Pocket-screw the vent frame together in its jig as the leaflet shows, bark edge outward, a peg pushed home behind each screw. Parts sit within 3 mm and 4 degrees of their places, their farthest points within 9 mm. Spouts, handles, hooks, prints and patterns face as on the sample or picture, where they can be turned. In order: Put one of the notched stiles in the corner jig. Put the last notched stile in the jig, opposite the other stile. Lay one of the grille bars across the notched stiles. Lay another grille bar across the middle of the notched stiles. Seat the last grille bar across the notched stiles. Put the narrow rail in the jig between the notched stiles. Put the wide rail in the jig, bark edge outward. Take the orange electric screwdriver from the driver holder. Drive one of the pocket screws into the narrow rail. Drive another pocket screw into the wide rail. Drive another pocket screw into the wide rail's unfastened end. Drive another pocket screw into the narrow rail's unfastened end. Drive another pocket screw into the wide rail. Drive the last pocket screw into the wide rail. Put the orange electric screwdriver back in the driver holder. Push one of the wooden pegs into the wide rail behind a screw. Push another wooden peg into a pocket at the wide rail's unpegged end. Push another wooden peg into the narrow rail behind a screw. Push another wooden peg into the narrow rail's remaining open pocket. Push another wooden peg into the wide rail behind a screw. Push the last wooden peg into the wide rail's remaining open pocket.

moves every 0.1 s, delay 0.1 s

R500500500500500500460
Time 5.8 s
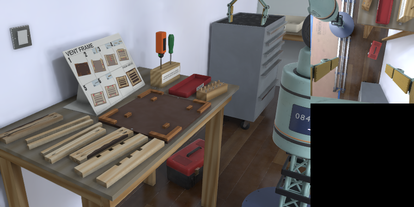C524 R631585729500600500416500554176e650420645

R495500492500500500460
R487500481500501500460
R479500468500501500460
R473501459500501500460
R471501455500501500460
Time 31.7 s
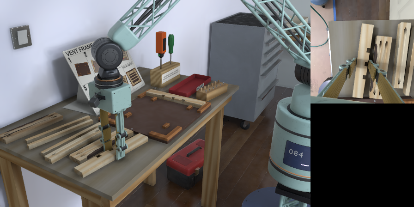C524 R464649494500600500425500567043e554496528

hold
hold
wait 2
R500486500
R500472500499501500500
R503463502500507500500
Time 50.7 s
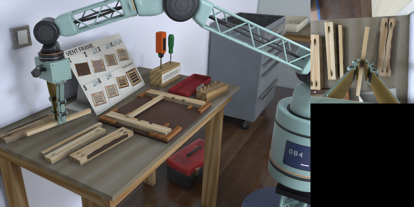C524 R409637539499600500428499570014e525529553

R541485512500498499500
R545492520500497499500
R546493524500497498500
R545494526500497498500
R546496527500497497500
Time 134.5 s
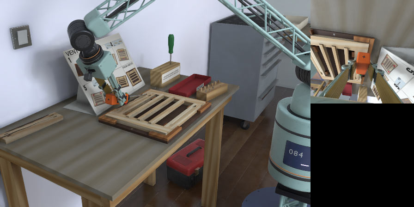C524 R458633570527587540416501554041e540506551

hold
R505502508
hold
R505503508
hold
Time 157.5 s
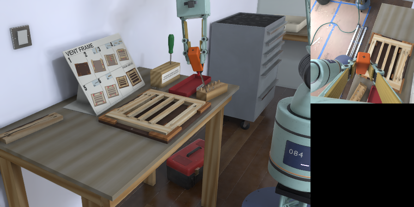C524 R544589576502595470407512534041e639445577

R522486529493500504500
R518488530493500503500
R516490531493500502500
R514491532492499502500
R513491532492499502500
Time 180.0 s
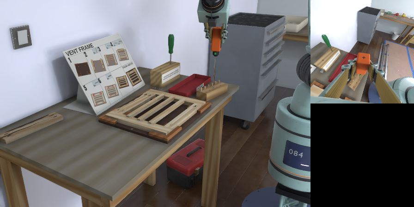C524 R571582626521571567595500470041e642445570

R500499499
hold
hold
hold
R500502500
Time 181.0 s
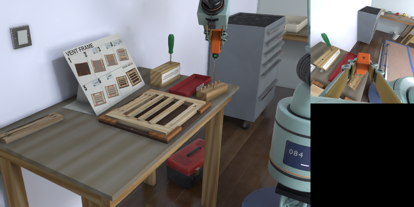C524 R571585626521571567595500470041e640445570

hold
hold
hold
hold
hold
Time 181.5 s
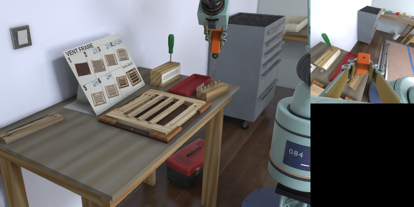C524 R570585626521571567595500470041e640445570

R501505500
hold
hold
hold
hold
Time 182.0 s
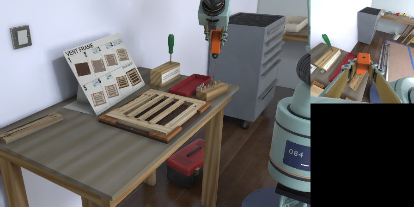C524 R571585626521570568595501470041e640445569

hold
R500493500
R500485500
R500482500
R500486500
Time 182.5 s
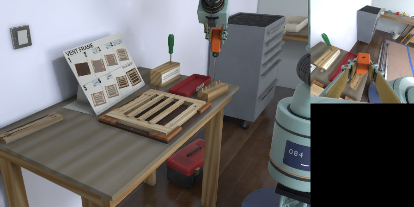C524 R571582626521572566595500470041e643445570

R500496499
R499505500
R499506500
R500503499
hold
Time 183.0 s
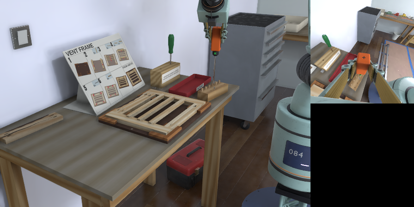C524 R571582626522571567595500470041e642445570

R500499500
hold
hold
hold
hold
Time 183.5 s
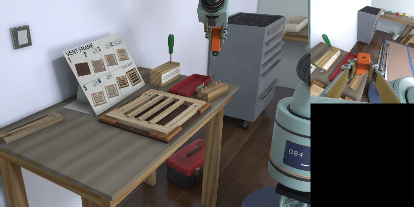C524 R571582626521572566595500470041e642445570

hold
hold
R502502498
R504504496
R504505497
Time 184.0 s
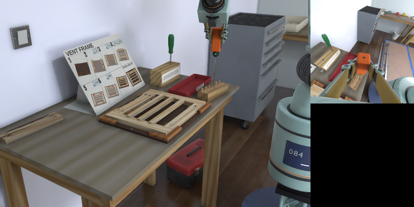C524 R571583625521571567595500470041e642445569

R503505498
R501504499
R500504500
R499503500
hold
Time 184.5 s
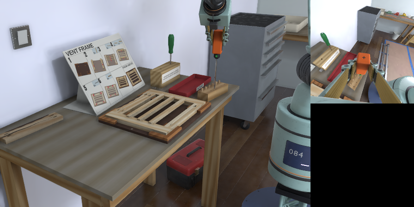C524 R572585625521571567595500470041e641445569

hold
R500501500499500500500
hold
R500501500
hold
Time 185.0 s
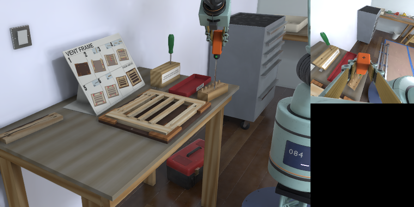C524 R572585625521571567595500470041e641445569

hold
hold
R500495500
R500489500
R501483500
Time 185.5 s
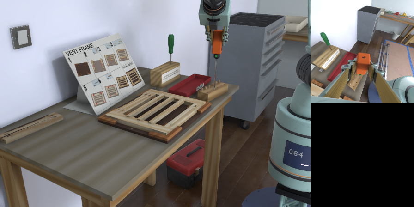C524 R572583625522572566595499470041e642445569

R500480500
R500479500
R500480500
R500487500
R500495500
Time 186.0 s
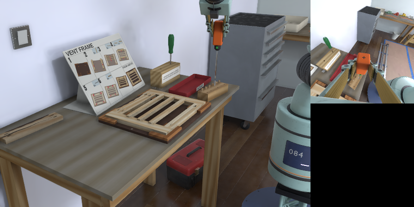C524 R572574625521572566595500470041e650444570

R499498500
hold
hold
hold
R489496502496502501500
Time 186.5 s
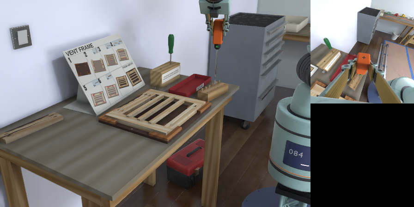C524 R572574625522572566595499470041e649444570

R477492505491503503500
R466494508486504505500
R461498511485504507500
R457504512485503508500
R458510512485503509500
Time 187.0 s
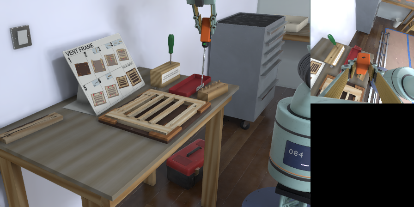C524 R554572629520588543592498462041e641445574

R462518511485502510500
R465525509485502511500
R467530508485503511500
R468532507484503510500
R468531508483503510500
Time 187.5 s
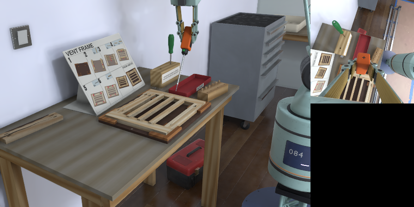C524 R535587634507599513590500457041e627449585

R468530508484503510500
R468530509484503510500
R467532508484503510500
R468534506483503511500
R469537503483503511500
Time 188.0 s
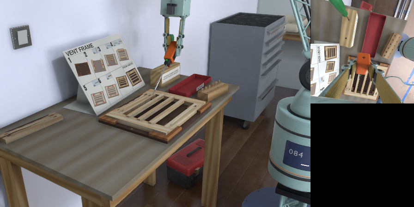C524 R517604639490598482588500452041e611457603

R470541501484503510500
R470543499484504510500
R474541496487504509500
R479534494490504507500
R485522489495503504500
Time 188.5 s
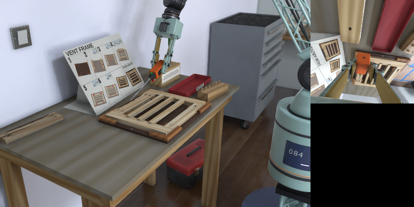C524 R502625638475587458585499447041e594471623

R490512486
R492505484
R492504485
R495502490
R498500496
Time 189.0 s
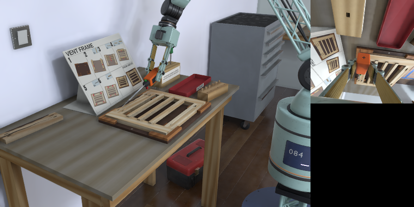C524 R498630631473587458584500446041e589472621

hold
R500499500499500501500
hold
hold
hold
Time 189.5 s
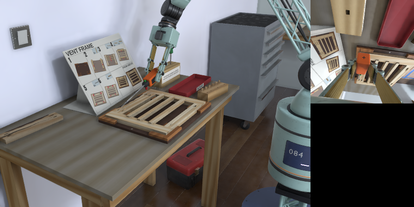C524 R497630631472586458584500446041e589472621

R497501494
R493503487
R491505483
R492505485
R493503488
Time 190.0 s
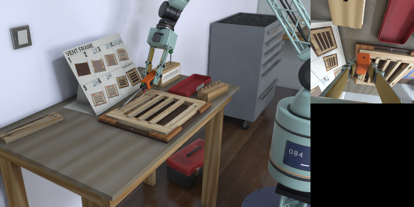C524 R494632624473586458584500446041e586473618

R495502491
R495501492
R495501493
R495501493
R496501493499500501500
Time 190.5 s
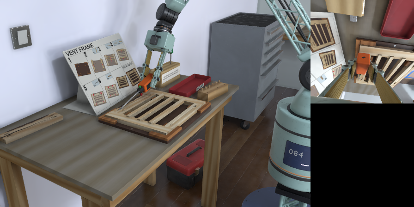C524 R491634620473586458584500446041e584474617

R497501494
R497501495
R497501495
R497501495
hold
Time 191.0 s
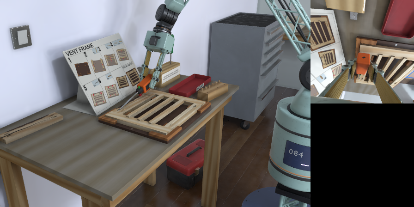C524 R491634620472586457584500446041e584474617

R497501494
hold
hold
R497502494
R496502494
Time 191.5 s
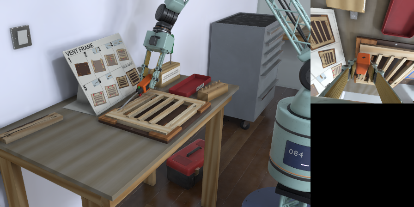C524 R490634619472586458584501446041e584474616

hold
R497502493
R497502493
hold
hold
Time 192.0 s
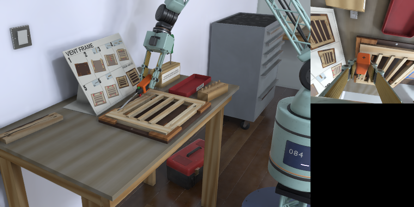C524 R490634619472586458584501446041e584474616

R496502494
hold
R497502493
R497502493
hold
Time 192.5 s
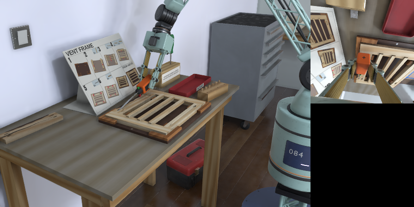C524 R490634618472586458584501446041e583474616

hold
R496502494
R496502493
hold
hold
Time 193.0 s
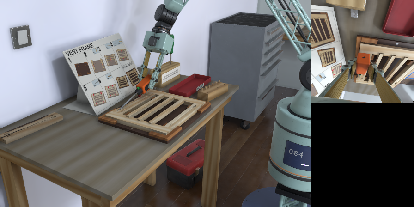C524 R490634618472586458584501446041e583474615

hold
R496502493
hold
hold
R496503493498501500500
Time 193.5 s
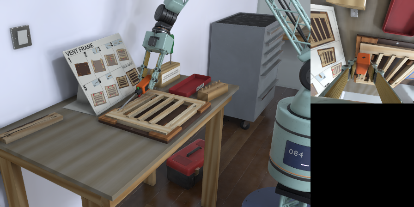C524 R489634618472586458584501446041e583474615

R496503492
R496503492
R496502492
hold
hold
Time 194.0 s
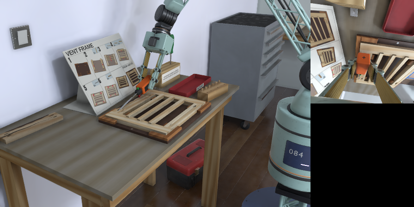C524 R489634617472586458584501446041e583474615

hold
hold
hold
R499500498
R503498503498501499500
